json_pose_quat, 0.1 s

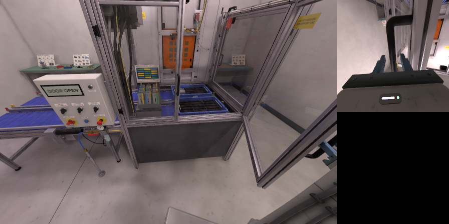R 444 -343 1268, 100 -3 0, 3 100 -1, 42. Base. Head 16 35. Camera 8 174 1615, 78 23 -58, 28 -96 0
{"arm": {"position": [0.444, -0.343, 1.268], "rotation": [0.708, 0.007, 0.706, -0.013], "gripper": 0.042}, "base": [0.000, 0.000, 0.000], "head": [0.280, 0.619]}

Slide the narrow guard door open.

{"arm": {"position": [0.435, -0.343, 1.270], "rotation": [0.702, 0.005, 0.712, -0.014]}, "head": [0.279, 0.619]}
